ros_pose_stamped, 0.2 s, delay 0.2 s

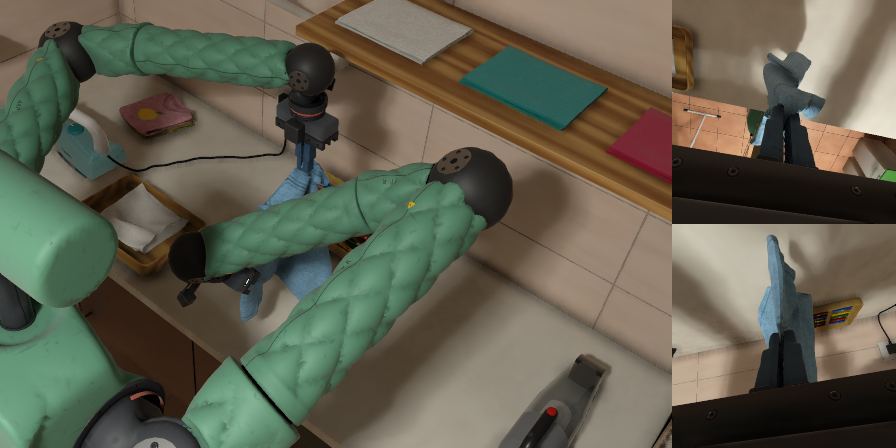R 550 57 221, 68 -1 -73, 1 100 0, 2. L 696 57 412, 3 0 -100, -1 -100 0, 4. Base. Camera -229 -648 1340, 61 41 -68, 62 -78 8
right_pose: {position: {x: 0.5499, y: 0.0572, z: 0.2210}, orientation: {x: 0.005, y: 0.931, z: -0.001, w: 0.365}}
right_gripper: {position: 0.0024}
left_pose: {position: {x: 0.6956, y: 0.0570, z: 0.4122}, orientation: {x: 1.000, y: -0.003, z: 0.015, w: 0.002}}
left_gripper: {position: 0.0042}
base: {forward: 0.0000, left: 0.0000, turn_left: 0.000}

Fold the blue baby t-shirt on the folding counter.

right_pose: {position: {x: 0.5378, y: 0.0097, z: 0.2510}, orientation: {x: 0.005, y: 0.964, z: 0.000, w: 0.265}}
right_gripper: {position: 0.0004}
left_pose: {position: {x: 0.7218, y: 0.0091, z: 0.3971}, orientation: {x: 0.999, y: -0.002, z: 0.044, w: 0.004}}
left_gripper: {position: 0.0058}
base: {forward: 0.0001, left: 0.0001, turn_left: 0.000}
